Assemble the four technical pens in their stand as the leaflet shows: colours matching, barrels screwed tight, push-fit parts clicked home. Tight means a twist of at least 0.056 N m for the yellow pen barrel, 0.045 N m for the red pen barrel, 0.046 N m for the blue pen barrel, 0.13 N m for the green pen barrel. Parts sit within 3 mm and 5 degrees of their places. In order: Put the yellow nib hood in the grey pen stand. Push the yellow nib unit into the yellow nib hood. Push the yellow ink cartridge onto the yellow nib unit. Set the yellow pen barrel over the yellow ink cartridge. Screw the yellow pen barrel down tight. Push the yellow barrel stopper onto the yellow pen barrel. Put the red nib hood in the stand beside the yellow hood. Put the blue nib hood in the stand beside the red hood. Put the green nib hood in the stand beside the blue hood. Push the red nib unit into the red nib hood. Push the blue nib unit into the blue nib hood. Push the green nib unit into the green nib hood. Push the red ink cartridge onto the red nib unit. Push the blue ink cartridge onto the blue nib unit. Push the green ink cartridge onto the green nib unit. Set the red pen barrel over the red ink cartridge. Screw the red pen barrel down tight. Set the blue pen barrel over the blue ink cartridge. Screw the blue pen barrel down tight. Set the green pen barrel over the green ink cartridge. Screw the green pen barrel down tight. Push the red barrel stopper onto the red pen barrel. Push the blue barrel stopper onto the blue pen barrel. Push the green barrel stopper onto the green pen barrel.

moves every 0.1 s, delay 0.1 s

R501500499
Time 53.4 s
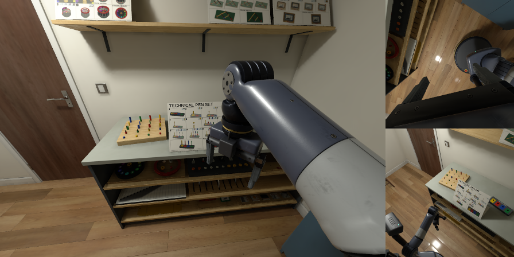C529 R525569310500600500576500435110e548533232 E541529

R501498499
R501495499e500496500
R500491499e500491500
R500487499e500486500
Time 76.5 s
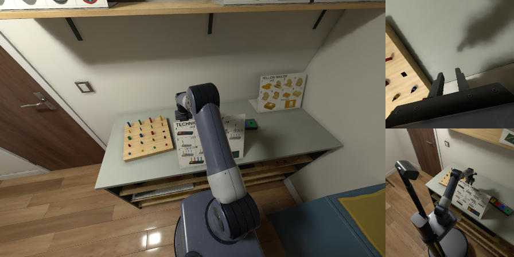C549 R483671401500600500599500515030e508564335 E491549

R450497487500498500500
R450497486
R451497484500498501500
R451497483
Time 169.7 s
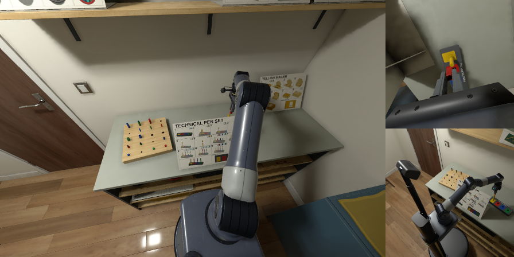C549 R569649418500600499491501600014e550564338 E491549

R527531503501501499500
R518535502501501499500
R512536502
R508535501
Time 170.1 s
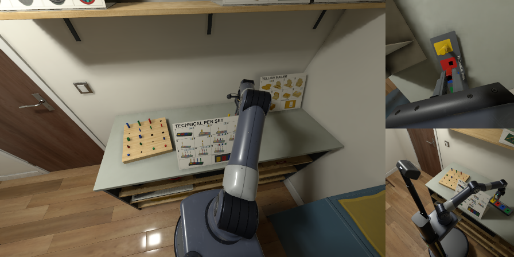C549 R580663420500600500493500600014e557574343 E491549

R504532500
R501525499
R500517499
R500508499
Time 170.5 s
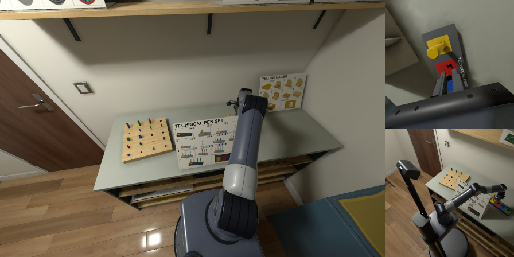C549 R582676420500600500493500600014e559582346 E491549

hold
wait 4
R499499499
hold
R499499499
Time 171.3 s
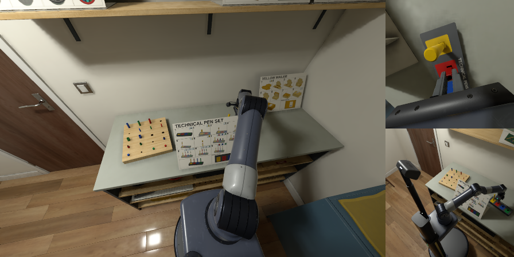C549 R581677420500600500493500600014e559583346 E491549

hold
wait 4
R500502499500501500500
R500505499
R500506499
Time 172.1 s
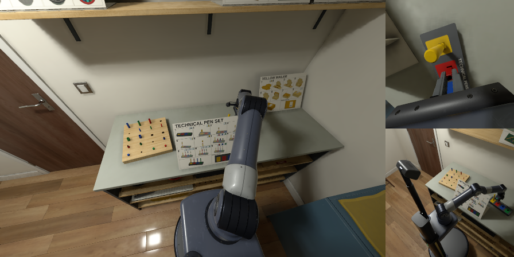C549 R581678420500600500494500600014e559583346 E491549

R500505499
R500507499
R500509499
R500509499
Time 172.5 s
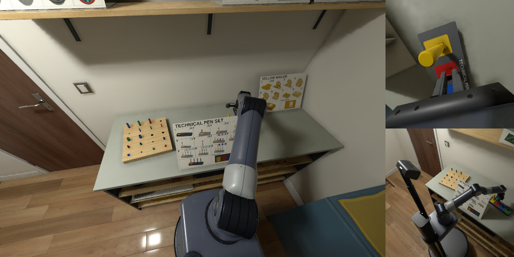C549 R581680420500600500494500600014e559585347 E491549

R500507499
R500504499
R500503499
hold
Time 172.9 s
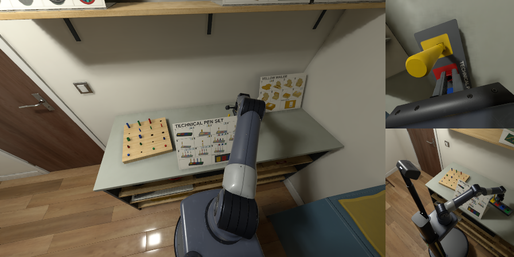C549 R581684420500600500494500600014e560587348 E491549

hold
R500500499500500500516
hold
hold
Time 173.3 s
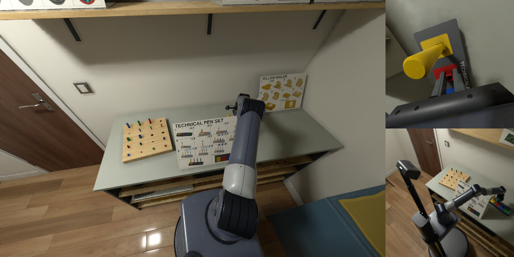C549 R581685420500600500494500600022e560587348 E491549

hold
hold
hold
R500488499
R499477499
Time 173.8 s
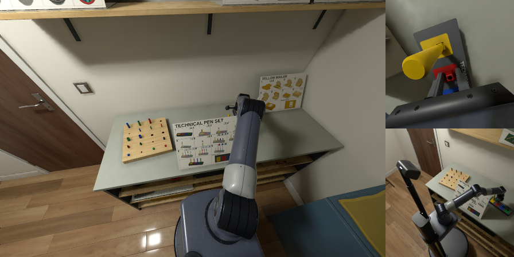C549 R581685420500600500494500600030e560587348 E491549

R499469499
R497466499500501500500
R494464498500502501500
R489464497500502501500
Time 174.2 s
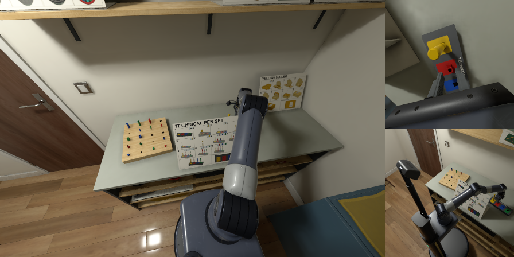C549 R581673420500600500495500600030e558580345 E491549

R482465495500504500500
R473467494500506500500
R463475492500508501500
R456485491500509501500
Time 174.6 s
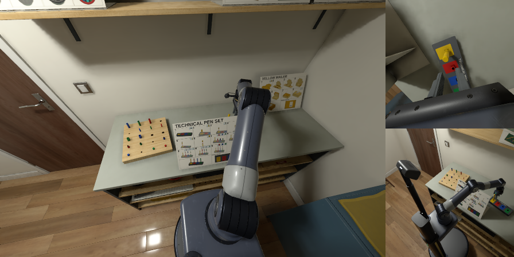C549 R573658418500600500501500600030e554569341 E491549

R451493490500510501500
R448497489500511501500
R448498489500511501500
R448499489500511501500
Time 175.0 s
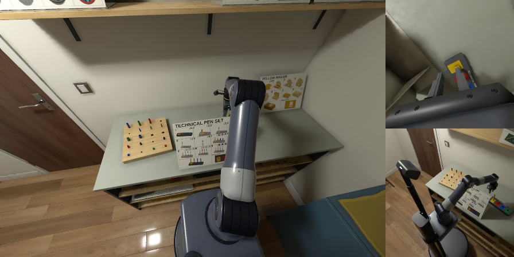C549 R552654414499600500516500599030e543560337 E491549

R449500489500511502500
R449499489501511502500
R448499489501511501500
R448499489501511501500
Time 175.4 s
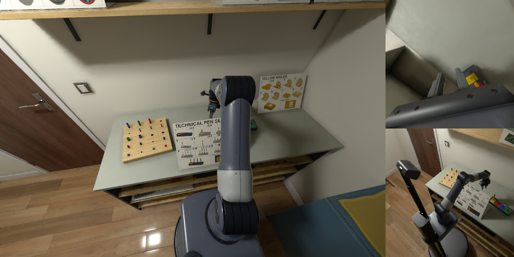C549 R529654409497600501533500594030e533555334 E491549

R448500489500511501500
R449499490500511501500
R449499489500512502500
R450499489501511502500
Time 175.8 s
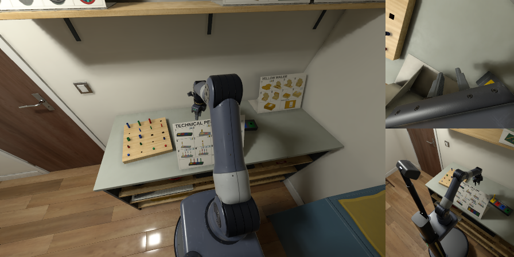C549 R506654405497600502549500587030e522554331 E491549

R449499490501511501500
R448499490501511501500
R449499490501511501500
R450499490501511502500
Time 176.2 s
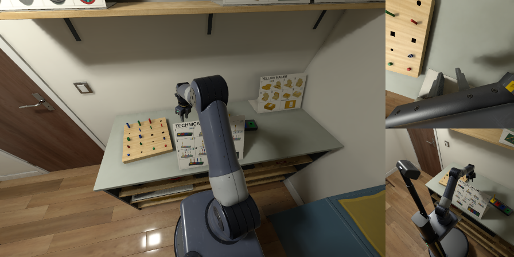C549 R483654400496600504563499577030e511554328 E491549

R449499489501511502500
R450499489500511501500
R449498490501511501500
R449499490501511501500
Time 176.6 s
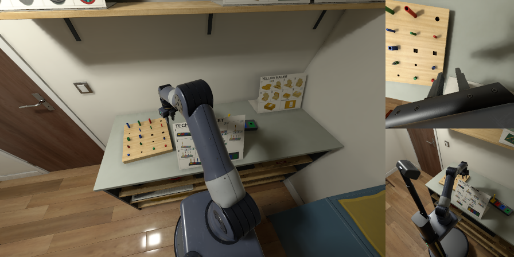C549 R463654396496600505574500567030e500557326 E491549

R448499489501512501500
R449500489501512501500
R450499490501511501500
R450500490501511501500
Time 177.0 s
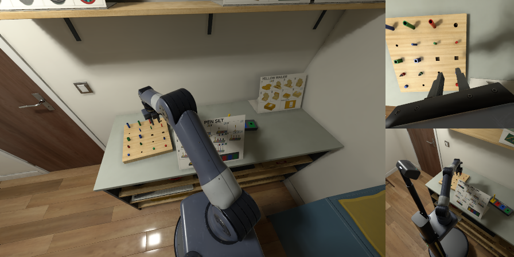C549 R437654391496600508586499551030e488564325 E491549

R453505490501510501500
R457512491501509501500
R465521493501508501500
R474528495501506501500
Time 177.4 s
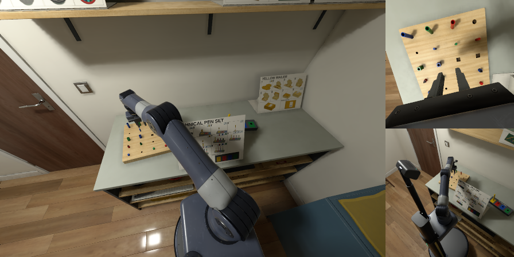C549 R416657387497600509593499536030e476577324 E491549

R484532496500504501500
R491532498500502501500
R497525499
R499516499
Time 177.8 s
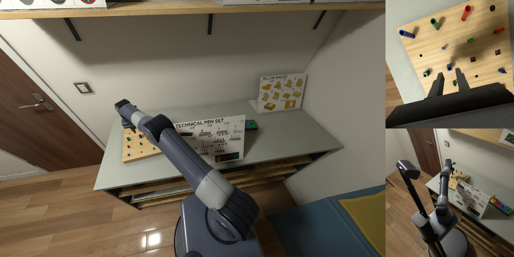C549 R408669385498600509595499530030e470591324 E491549

R501507499
hold
hold
hold
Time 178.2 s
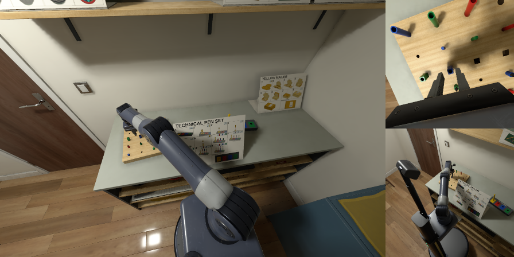C549 R407675385497599510595500530030e470593325 E491549

R501499499
hold
hold
R502499499
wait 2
